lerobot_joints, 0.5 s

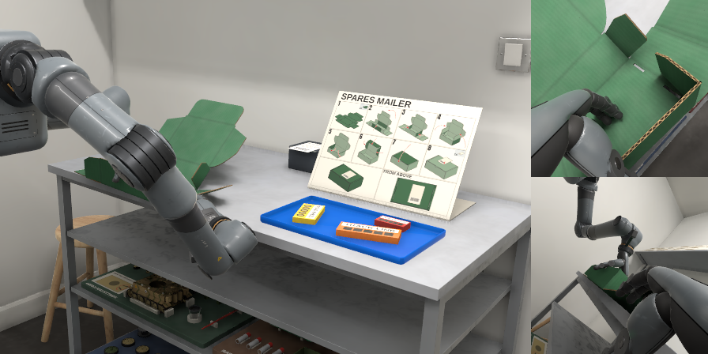R joints -3 71 -49 86 2 68 29, 395 -268 780, 32 72 -61, 10 62 78, 83, tips 17 -2 124, 28 96 125, 6 98 124, -17 97 122. L joints 40 35 -61 120 34 -92 66, 451 0 833, -29 6 -96, -94 20 29, 89, tips 17 6 124, 28 -97 124, 6 -101 123, -17 -93 121. Torso joints 622. Base. Camera -569 -1278 1307, 75 60 -28, 63 -78 2
{"right_j1.pos": -2.6, "right_j2.pos": 71.4, "right_j3.pos": -48.9, "right_j4.pos": 86.1, "right_j5.pos": 1.6, "right_j6.pos": 68.2, "right_j7.pos": 28.6, "right_grip.pos": 86, "right_thumb_x.pos": 16.6, "right_thumb_y.pos": -2.4, "right_thumb_z.pos": 123.8, "right_index_x.pos": 28.1, "right_index_y.pos": 95.9, "right_index_z.pos": 124.8, "right_middle_x.pos": 5.6, "right_middle_y.pos": 98.1, "right_middle_z.pos": 124.4, "right_ring_x.pos": -17.1, "right_ring_y.pos": 97.1, "right_ring_z.pos": 121.5, "left_j1.pos": 39.7, "left_j2.pos": 34.8, "left_j3.pos": -61.2, "left_j4.pos": 119.7, "left_j5.pos": 33.7, "left_j6.pos": -91.9, "left_j7.pos": 66.2, "left_grip.pos": 92, "left_thumb_x.pos": 16.6, "left_thumb_y.pos": 6.0, "left_thumb_z.pos": 123.6, "left_index_x.pos": 28.2, "left_index_y.pos": -97.2, "left_index_z.pos": 124.5, "left_middle_x.pos": 5.6, "left_middle_y.pos": -100.9, "left_middle_z.pos": 122.9, "left_ring_x.pos": -16.7, "left_ring_y.pos": -92.8, "left_ring_z.pos": 121.0, "t1.pos": 621.9, "forward.pos": 0.0, "left.pos": 0.0, "turn_left.pos": 0.0}

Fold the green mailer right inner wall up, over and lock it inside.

{"right_j1.pos": 9.2, "right_j2.pos": 80.3, "right_j3.pos": -49.6, "right_j4.pos": 95.0, "right_j5.pos": -9.0, "right_j6.pos": 63.9, "right_j7.pos": 34.7, "right_grip.pos": 50, "right_thumb_x.pos": 18.3, "right_thumb_y.pos": 26.3, "right_thumb_z.pos": 122.9, "right_index_x.pos": 26.7, "right_index_y.pos": 77.6, "right_index_z.pos": 124.8, "right_middle_x.pos": 5.6, "right_middle_y.pos": 86.0, "right_middle_z.pos": 124.5, "right_ring_x.pos": -15.8, "right_ring_y.pos": 86.9, "right_ring_z.pos": 121.1, "left_j1.pos": 39.4, "left_j2.pos": 34.5, "left_j3.pos": -61.2, "left_j4.pos": 118.8, "left_j5.pos": 35.1, "left_j6.pos": -92.1, "left_j7.pos": 66.0, "left_grip.pos": 90, "left_thumb_x.pos": 16.5, "left_thumb_y.pos": 5.2, "left_thumb_z.pos": 124.2, "left_index_x.pos": 28.1, "left_index_y.pos": -98.0, "left_index_z.pos": 125.3, "left_middle_x.pos": 5.6, "left_middle_y.pos": -98.2, "left_middle_z.pos": 124.3, "left_ring_x.pos": -17.0, "left_ring_y.pos": -92.6, "left_ring_z.pos": 121.0, "t1.pos": 621.0, "forward.pos": 0.0, "left.pos": 0.0, "turn_left.pos": 0.0}
